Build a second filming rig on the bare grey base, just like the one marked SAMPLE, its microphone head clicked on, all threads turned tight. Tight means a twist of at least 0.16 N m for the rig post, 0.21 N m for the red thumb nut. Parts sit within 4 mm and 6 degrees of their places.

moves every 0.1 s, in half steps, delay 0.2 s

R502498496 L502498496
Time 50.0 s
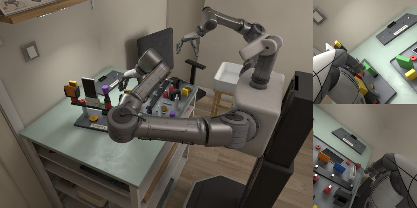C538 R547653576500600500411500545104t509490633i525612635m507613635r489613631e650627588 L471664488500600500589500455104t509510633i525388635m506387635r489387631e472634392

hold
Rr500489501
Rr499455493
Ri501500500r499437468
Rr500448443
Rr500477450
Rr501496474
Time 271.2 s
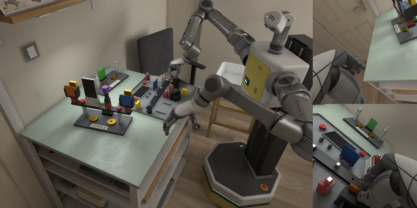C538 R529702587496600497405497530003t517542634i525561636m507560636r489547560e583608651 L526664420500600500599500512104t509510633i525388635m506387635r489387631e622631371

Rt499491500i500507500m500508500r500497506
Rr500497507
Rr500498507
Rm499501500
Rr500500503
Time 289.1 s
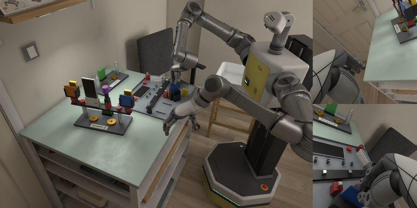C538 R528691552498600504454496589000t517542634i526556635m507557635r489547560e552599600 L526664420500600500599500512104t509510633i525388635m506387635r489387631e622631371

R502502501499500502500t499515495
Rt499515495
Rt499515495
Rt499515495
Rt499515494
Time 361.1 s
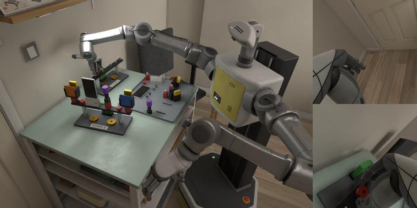C538 R400687573500600500513500599023t515531634i526570635m506571635r489545562e482619564 L507664355500600500593500538104t509510633i525388635m506387635r489387631e613631333

R504496500499392502500t499495499i500505500m500505500r500499503
R503496499499388502500t499495500m500503500r500499505e559470592
R503498499500386500500t499497500r500499506
R503500499500388500500t500501501i500498500m500498500r500499506
R503498499497394501500t501504501i500495500m500495500
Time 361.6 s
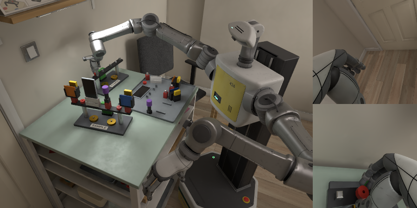C538 R401687573501600500436500577033t515526634i526575635m506575635r489544566e497610587 L507663355500600500593500538104t509510633i525388635m506387635r489387631e613631333

R504496502497402501500t501505500i500495500
R503496504498430504500t501505500i500495500m500495500
R501496503498468504500t500505499i499498499m500498499
Rt502519494i498492497m500492496r500501498
Rt503532487i498485494m500486493r500500497
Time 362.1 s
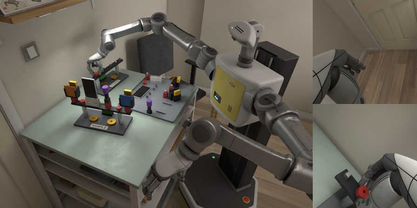C538 R401687573500600501400500507023t515531634i526569636m506570636r489543571e505616600 L507663355500600500593500538104t509510633i525388635m506387635r489387631e613631333

Rt504536484i498483494m499484493r500500497
R503496499497524501500t504536484i498482494m499484493r500500497
R501496498498560499500t504537483i497481493m499483492r500500497e475470459
R501496498500588500500t503534485i497483494m500484493r500500497
R501496498503604499500t503530488i497485495m500486495r500500497
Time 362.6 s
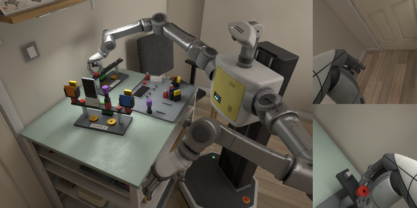C538 R401687573500600499402501518018t516534633i527568635m506568634r489544567e504613598 L507663355500600500593500538104t509510633i525388635m506387635r489387631e613631333

R501496498503612499500t502526490i497487496m501488496r500501497
R500496500504614500500t501523492i497489497m500490496r500501497
R502496501504616500500t501515496i498493498m500493498r500500499
R502496501503616499500t500504499i500498499m499498499r500499501
R503496499503600499500t500501500i501500500m499500500r500499502
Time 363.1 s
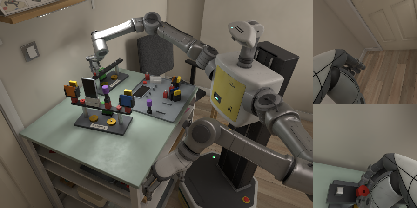C538 R401687573500600499459501591019t516533634i526568635m506568635r489544562e489612576 L507664355500600500593500538104t509510633i525388635m506387635r489387631e613631333

R504498500503558499500t500501500i501501500m500501500
R504498500502506501500t500501500i500501500
R506496501500448500500t500500499i500501499m500501499
R505496503500406500500t500498499i500504500m500504500e547442576
R504496502500388500500t499495499i500505500m500506500r500500503
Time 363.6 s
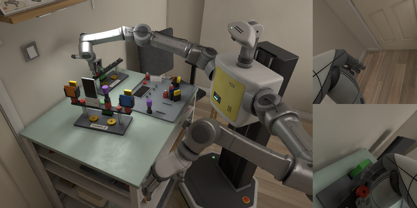C538 R400687573500600500506500600023t515531634i527570635m506570635r489543564e484616568 L507664355500600500593500538104t509510633i525388635m506387635r489387631e613631333

R503498499500388500500t499495500i499504501m501504501r500500505
R501498498499386502500t499497500m501501500r500500505
R502498501497390501500t500502500i499498500m501498500r500500504
R504498502497396501500t501504501i500495500m500495500r500500503
R504496502497406501500i500495500
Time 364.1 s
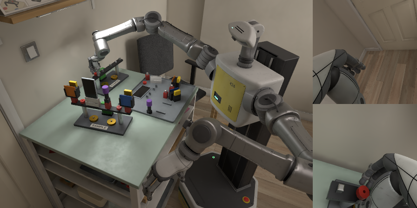C538 R401687573501600501419500558033t515526634i526575636m507575635r489543569e500611592 L507664355500600500593500538104t509510633i525388635m506387635r489387631e613631333

R501496503498436504500t501504500i500495500m500495500
R501496503498472504500t500502500i500499500m500499500
Rt501514496i499493498m500494497r500500498
R503496499t503528489i498487495m499488494r500500497
Rt504535485i497483493m499484492r500500497
